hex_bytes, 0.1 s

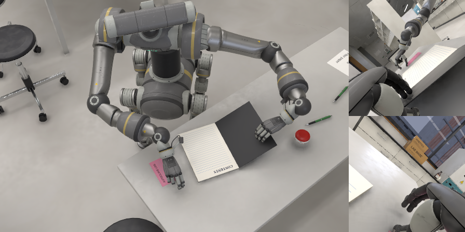R -35 1385 740, 12 94 -32, 33 -35 -88, 32, tips 14 18 105, 20 62 105, 5 62 105, -8 34 55, -18 33 50. L 312 1332 925, -33 93 -13, 87 36 35, 24, tips 13 -21 105, 18 -58 105, 4 -58 105, -11 -59 102, -23 -60 92. Camera 1405, -3 79 61, 100 4 0

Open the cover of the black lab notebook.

7E38077FF8008008008DD800800800800800800800800800800800800800800800800800800800800800B33800800800800800800800800800800800800800800800
